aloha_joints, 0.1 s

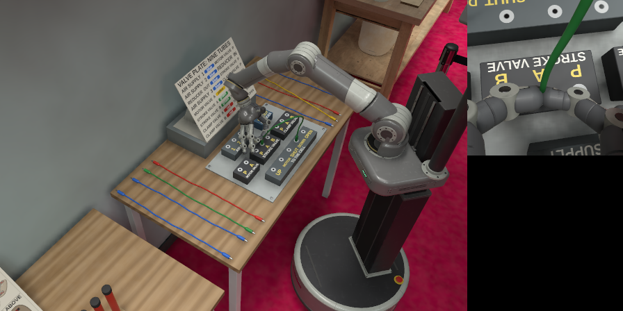R joints 41 61 -6 75 -19 98 -115, 437 -324 927, -34 49 -80, 82 57 0, 0, tips 0 -14 157, 30 94 176, 0 5 160, -30 95 176. Torso joints 863. Base. Camera 854 1009 2344, -14 -66 -74, -98 21 0
[0.710, 1.070, -0.102, 1.301, -0.325, 1.708, -2.009, 0.00, 0.000, -0.014, 0.157, 0.030, 0.094, 0.176, 0.000, 0.005, 0.160, -0.030, 0.095, 0.176, 0.863, 0.000, 0.000, 0.000]

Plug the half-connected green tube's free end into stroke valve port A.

[0.711, 1.062, -0.101, 1.310, -0.327, 1.709, -2.013, 0.00, 0.000, -0.002, 0.150, 0.030, 0.102, 0.172, 0.000, -0.014, 0.146, -0.030, 0.103, 0.172, 0.862, 0.000, 0.000, 0.000]
